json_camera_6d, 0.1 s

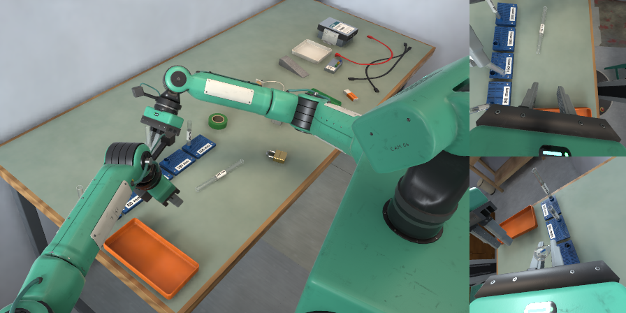R -221 -2 1128, -35 94 1, -71 -27 66, 13. L -151 93 1040, 28 41 87, 69 55 -48, 40. Camera 900, 10 -72 -68
{"right": {"position": [-0.221, -0.002, 1.128], "rotation": [-0.618, -0.222, -0.754, -0.705, -0.266, 0.657], "gripper": 0.013}, "left": {"position": [-0.151, 0.093, 1.040], "rotation": [0.671, -0.730, 0.132, 0.688, 0.546, -0.478], "gripper": 0.040}}

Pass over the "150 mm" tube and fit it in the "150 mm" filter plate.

{"right": {"position": [-0.247, -0.005, 1.134], "rotation": [-0.582, -0.031, -0.812, -0.772, -0.292, 0.565], "gripper": 0.000}, "left": {"position": [-0.151, 0.093, 1.040], "rotation": [0.669, -0.731, 0.132, 0.689, 0.545, -0.477], "gripper": 0.040}}
